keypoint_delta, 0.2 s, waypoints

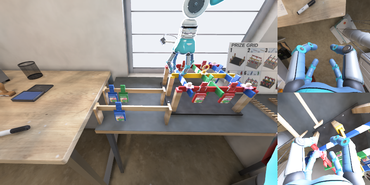R 172 190 401, 1 100 -2, 98 0 19, 48, tips 0 -31 123, 31 0 124, 0 31 123, -31 0 124. L -393 59 11, 0 100 0, 82 0 58, 48, tips 0 31 123, 31 0 123, 0 -31 123, -31 0 123. Base. Head -32 38. Camera 1142, 0 62 79, 100 0 0

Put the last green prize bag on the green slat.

R442504500502501517496501486t500500500i500500500m500500500r500500500 L500501500496499498503499503t500500500i500500501m500500500r500500500 B500500500
